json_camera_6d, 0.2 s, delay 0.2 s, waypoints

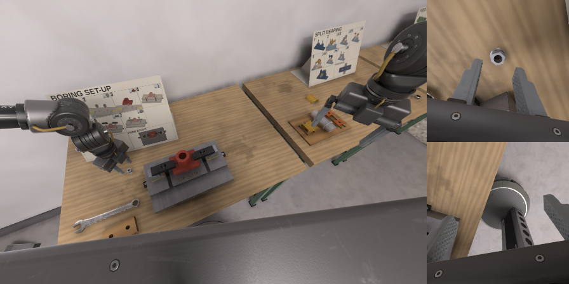R 337 -28 415, 0 56 83, 84 46 -31, 110. L -367 100 640, 0 55 83, 33 -79 52, 40. Base. Camera 642, 0 -56 -83
{"right": {"position": [0.337, -0.028, 0.415], "rotation": [0.549, -0.695, 0.464, 0.835, 0.457, -0.305], "gripper": 0.110}, "left": {"position": [-0.367, 0.100, 0.640], "rotation": [-0.945, -0.270, 0.185, 0.327, -0.787, 0.523], "gripper": 0.040}, "base": [0.000, 0.000, 0.000]}

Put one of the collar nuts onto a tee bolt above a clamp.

{"right": {"position": [0.337, -0.028, 0.414], "rotation": [0.549, -0.695, 0.463, 0.835, 0.458, -0.303], "gripper": 0.110}, "left": {"position": [-0.367, 0.111, 0.657], "rotation": [-0.945, -0.269, 0.185, 0.327, -0.787, 0.523], "gripper": 0.040}, "base": [0.000, 0.000, 0.000]}
